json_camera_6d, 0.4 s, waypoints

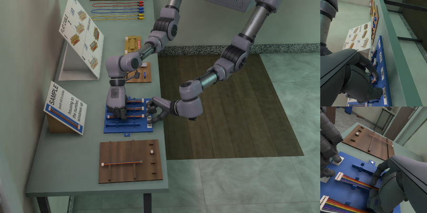R -149 45 1749, 13 77 62, -13 63 -76, 0, tips 15 34 109, 22 55 111, 5 44 65, -12 42 57, -28 39 52. L -49 46 1734, -74 59 33, 35 74 -57, 13, tips 15 -26 125, 22 -66 126, 5 -43 74, -11 -40 66, -27 -38 59. Base. Camera 1146, 1 -78 -62
{"right": {"position": [-0.149, 0.045, 1.749], "rotation": [0.983, -0.025, -0.183, -0.126, 0.635, -0.763], "gripper": 0.000, "thumb": [0.015, 0.034, 0.109], "index": [0.022, 0.055, 0.111], "middle": [0.005, 0.044, 0.065], "ring": [-0.012, 0.042, 0.057], "little": [-0.028, 0.039, 0.052]}, "left": {"position": [-0.049, 0.046, 1.734], "rotation": [0.582, 0.309, 0.752, 0.346, 0.743, -0.573], "gripper": 0.013, "thumb": [0.015, -0.026, 0.125], "index": [0.022, -0.066, 0.126], "middle": [0.005, -0.043, 0.074], "ring": [-0.011, -0.040, 0.066], "little": [-0.027, -0.038, 0.059]}, "base": [0.000, 0.000, 0.000]}

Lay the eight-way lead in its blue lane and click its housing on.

{"right": {"position": [-0.149, 0.046, 1.750], "rotation": [0.983, -0.025, -0.183, -0.126, 0.635, -0.763], "gripper": 0.000, "thumb": [0.016, 0.039, 0.107], "index": [0.022, 0.050, 0.108], "middle": [0.005, 0.044, 0.064], "ring": [-0.012, 0.042, 0.057], "little": [-0.027, 0.039, 0.052]}, "left": {"position": [-0.057, 0.044, 1.734], "rotation": [0.583, 0.309, 0.752, 0.346, 0.743, -0.574], "gripper": 0.013, "thumb": [0.015, -0.027, 0.125], "index": [0.022, -0.066, 0.126], "middle": [0.005, -0.043, 0.074], "ring": [-0.011, -0.040, 0.066], "little": [-0.027, -0.038, 0.059]}, "base": [0.000, 0.000, 0.000]}
